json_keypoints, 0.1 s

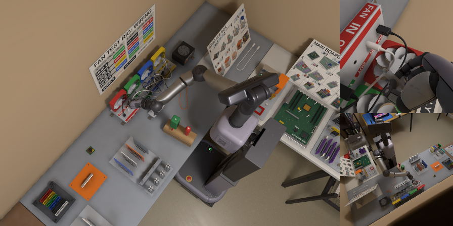R 607 100 900, 71 -37 -60, 46 89 0, 0, tips 19 35 89, 15 51 92, 5 38 52, -8 37 46. Base. Camera 77 549 2443, 18 -32 -93, -80 -60 5
{"arm": {"points": [522.2, 144.5, 972.6, 602.4, 91.6, 900.1, 611.6, 109.4, 900.1], "thumb": [18.8, 34.6, 89.2], "index": [14.9, 51.1, 92.0], "middle": [5.3, 37.7, 52.3], "ring": [-8.4, 36.7, 46.2]}, "base": [0.0, 0.0, 0.000]}

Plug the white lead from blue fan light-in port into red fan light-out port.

{"arm": {"points": [522.2, 150.8, 954.1, 605.2, 95.3, 886.9, 614.7, 112.9, 886.9], "thumb": [20.3, 59.1, 65.2], "index": [23.4, 18.7, 62.1], "middle": [5.2, 38.2, 52.1], "ring": [-8.3, 36.8, 45.5]}, "base": [-0.2, -0.1, 0.000]}
